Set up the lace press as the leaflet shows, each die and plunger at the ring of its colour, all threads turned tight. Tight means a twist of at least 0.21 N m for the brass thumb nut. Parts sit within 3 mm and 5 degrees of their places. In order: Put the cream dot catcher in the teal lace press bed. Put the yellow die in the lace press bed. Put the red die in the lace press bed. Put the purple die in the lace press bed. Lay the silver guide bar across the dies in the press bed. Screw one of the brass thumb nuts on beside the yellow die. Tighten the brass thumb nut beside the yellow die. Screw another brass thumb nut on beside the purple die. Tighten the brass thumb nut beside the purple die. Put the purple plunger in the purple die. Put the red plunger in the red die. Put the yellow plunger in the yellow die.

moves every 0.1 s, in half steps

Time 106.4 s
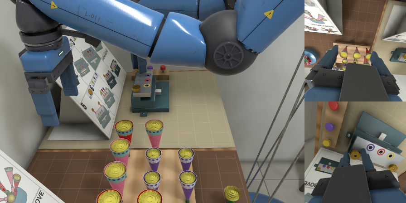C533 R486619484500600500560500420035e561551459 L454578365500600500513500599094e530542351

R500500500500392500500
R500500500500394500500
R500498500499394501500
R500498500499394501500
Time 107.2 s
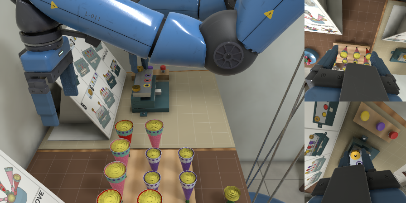C533 R486619484500600500575500566035e562552459 L454578365500600500513500599094e530542351

R500500500500394500500
R500500500500394500500
R500498500500392500500
R500498500500392500500
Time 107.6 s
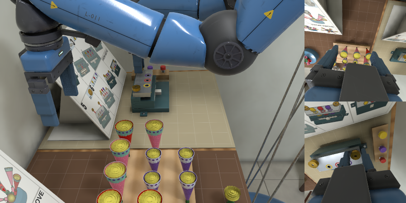C533 R486619484500600499502501600035e561551459 L454578365500600500513500599094e530542351

R500500500500394500500
R501500499500394500500
R500498500500394500500
R500498500500394500500
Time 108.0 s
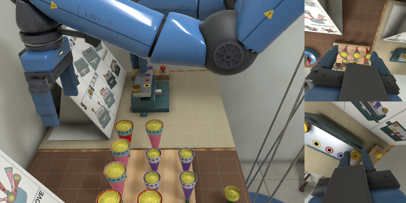C533 R486619484501600500428501570035e561551459 L454578365500600500513500599094e530542351

R500500500499394501500
R501500499499392501500
R503500500501392501500
R500498500501394501500
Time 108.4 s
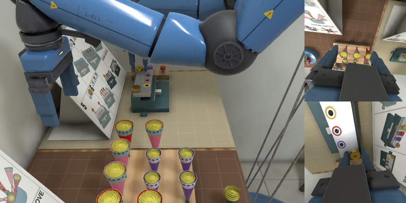C533 R486619484500600500400500495035e562552459 L454578365500600500513500599094e530542351

R500498500500394500500
R500498500500394500500
R500500500500392500500
R500500500500418500500
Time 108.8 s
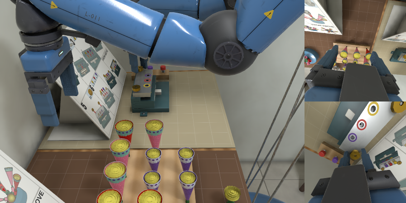C533 R486619484500600500436500423035e561551459 L454578365500600500513500599094e530542351

R500500500500462500500
hold
hold
R500498500500500500465
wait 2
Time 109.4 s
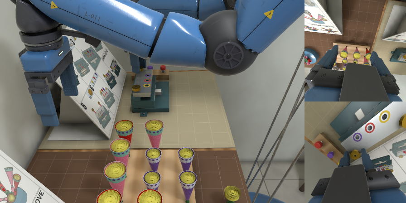C533 R486619484500600500450500413035e561551459 L454578365500600500513500599094e530542351

hold
hold
hold
R501500499499526501500
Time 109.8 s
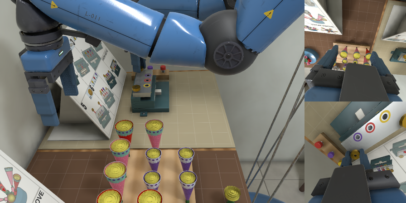C533 R486619484501600500450500413026e561551459 L454578365500600500513500599094e530542351

R501500499499570501500
R501500499500596500500
R501500499500604500500
R500500497500606500500
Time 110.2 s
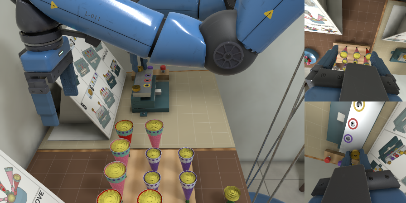C533 R486619484500600500408500461026e562552459 L454578365500600500513500599094e530542351

R500500497500608500500
R499500499500608500500
R499500499500606500500
R499500499500606500500
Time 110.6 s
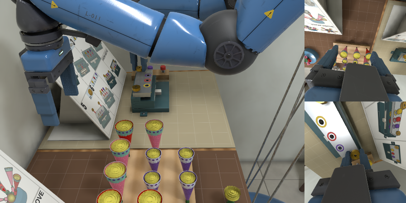C533 R486619484500600500409500541026e562552459 L454578365500600500513500599094e530542351

R499500499500608500500
R499500499500608500500
R499498499500606500500
R499498499500606500500
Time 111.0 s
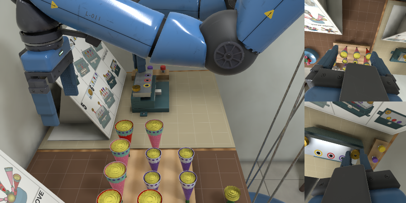C533 R486619484500600500468500595026e562552459 L454578365500600500513500599094e530542351

R499498499499608499500
R499498499499608499500
R499498499500606500500
R497498500500606500500
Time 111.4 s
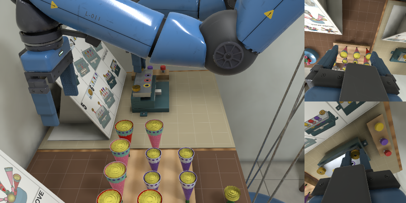C533 R486619484500600500548500588026e562552459 L454578365500600500513500599094e530542351

R497498500500606500500
R497498500500608500500
R499498501500608500500
R499498501500606500500
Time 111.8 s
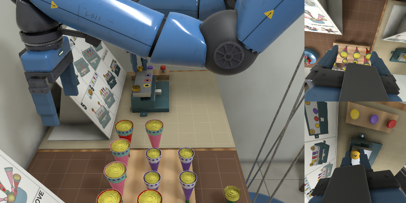C533 R486619484500600499597500524026e561551459 L454578365500600500513500599094e530542351

R500498500500606500500
R500498500501608499500
R500498500501608499500
R500498500500606500500
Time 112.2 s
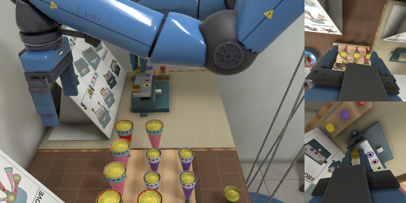C533 R486619484500600500584500445026e562552459 L454578365500600500513500599094e530542351

R500498500500606500500
R500498500500608500500
R500498500500608500500
R500498500500582500500
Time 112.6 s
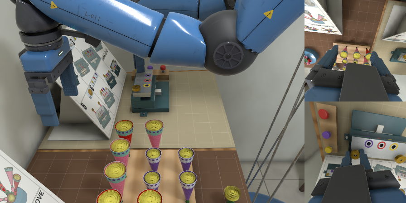C533 R486619484500600500517500401026e562552459 L454578365500600500513500599094e530542351

R500498500500538500500
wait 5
R500496500
hold
hold
R500496500500500500510
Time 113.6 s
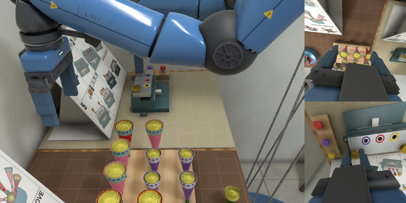C533 R486619484500600500500500400026e562552459 L454578365500600500513500599094e530542351

R500496500500500500509
hold
hold
hold
hold
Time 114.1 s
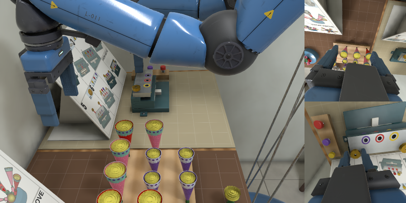C533 R486618484500600500500500400035e562551459 L454578365500600500513500599094e530542351

R501500499500476500500
R501500499500432500500
R501500499500402500500
R500498500500394500500
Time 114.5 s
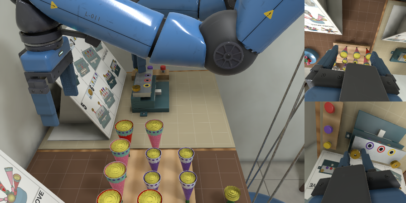C533 R486618484500600500552500415035e562552459 L454578365500600500513500599094e530542351

R500498500500394500500
R501500501500394500500
R501500501500392500500
R500500500500392500500
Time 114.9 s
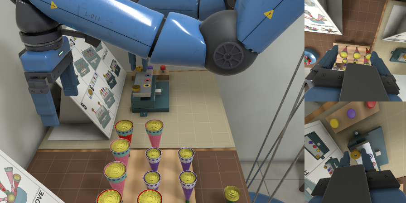C533 R486618484500600500596500470035e562551459 L454578365500600500513500599094e530542351

R501500499500394500500
R501498499500394500500
R500498500500394500500
R500500500500394500500
